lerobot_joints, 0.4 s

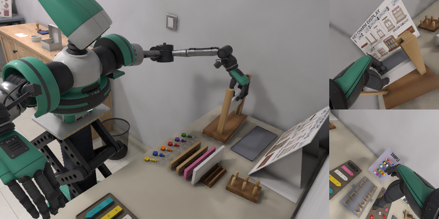R joints 10 75 39 115 80 -98 15, 415 -435 316, 0 0 -100, 100 0 0, 96, tips 15 -12 123, 21 106 124, 4 106 125, -13 107 122, -28 104 102. L joints 59 75 -35 86 77 -68 -1, 562 483 190, 1 4 -100, -100 9 0, 7, tips 15 -33 124, 23 -54 126, 5 -55 125, -10 -43 56, -22 -42 51. Torso joints 228. Base. Camera 793 -609 738, -42 74 -52, 85 53 6
{"right_j1.pos": 10.0, "right_j2.pos": 74.9, "right_j3.pos": 38.8, "right_j4.pos": 115.0, "right_j5.pos": 80.0, "right_j6.pos": -97.5, "right_j7.pos": 15.3, "right_grip.pos": 100, "right_thumb_x.pos": 14.9, "right_thumb_y.pos": -12.0, "right_thumb_z.pos": 123.1, "right_index_x.pos": 21.1, "right_index_y.pos": 105.6, "right_index_z.pos": 124.2, "right_middle_x.pos": 4.0, "right_middle_y.pos": 106.3, "right_middle_z.pos": 125.3, "right_ring_x.pos": -12.5, "right_ring_y.pos": 106.7, "right_ring_z.pos": 121.6, "right_little_x.pos": -28.1, "right_little_y.pos": 104.4, "right_little_z.pos": 102.2, "left_j1.pos": 58.5, "left_j2.pos": 74.7, "left_j3.pos": -34.8, "left_j4.pos": 86.0, "left_j5.pos": 76.9, "left_j6.pos": -68.3, "left_j7.pos": -0.9, "left_grip.pos": 7, "left_thumb_x.pos": 14.6, "left_thumb_y.pos": -32.8, "left_thumb_z.pos": 124.0, "left_index_x.pos": 23.2, "left_index_y.pos": -54.5, "left_index_z.pos": 125.5, "left_middle_x.pos": 5.3, "left_middle_y.pos": -54.6, "left_middle_z.pos": 125.3, "left_ring_x.pos": -10.2, "left_ring_y.pos": -43.0, "left_ring_z.pos": 56.0, "left_little_x.pos": -22.0, "left_little_y.pos": -41.5, "left_little_z.pos": 51.0, "t1.pos": 227.9, "forward.pos": 0.0, "left.pos": 0.0, "turn_left.pos": 0.0}

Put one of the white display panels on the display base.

{"right_j1.pos": 10.0, "right_j2.pos": 74.8, "right_j3.pos": 38.9, "right_j4.pos": 115.0, "right_j5.pos": 79.9, "right_j6.pos": -97.6, "right_j7.pos": 15.2, "right_grip.pos": 100, "right_thumb_x.pos": 14.9, "right_thumb_y.pos": -12.0, "right_thumb_z.pos": 123.1, "right_index_x.pos": 21.1, "right_index_y.pos": 105.6, "right_index_z.pos": 124.2, "right_middle_x.pos": 3.9, "right_middle_y.pos": 106.3, "right_middle_z.pos": 125.3, "right_ring_x.pos": -12.6, "right_ring_y.pos": 106.7, "right_ring_z.pos": 121.6, "right_little_x.pos": -28.1, "right_little_y.pos": 104.3, "right_little_z.pos": 102.2, "left_j1.pos": 49.7, "left_j2.pos": 75.7, "left_j3.pos": -36.5, "left_j4.pos": 86.3, "left_j5.pos": 77.7, "left_j6.pos": -57.6, "left_j7.pos": -1.1, "left_grip.pos": 0, "left_thumb_x.pos": 16.6, "left_thumb_y.pos": -49.8, "left_thumb_z.pos": 118.9, "left_index_x.pos": 21.2, "left_index_y.pos": -45.5, "left_index_z.pos": 121.5, "left_middle_x.pos": 5.3, "left_middle_y.pos": -46.5, "left_middle_z.pos": 121.3, "left_ring_x.pos": -10.7, "left_ring_y.pos": -42.4, "left_ring_z.pos": 55.7, "left_little_x.pos": -21.6, "left_little_y.pos": -41.5, "left_little_z.pos": 51.0, "t1.pos": 227.9, "forward.pos": 0.1, "left.pos": -0.1, "turn_left.pos": 0.0}
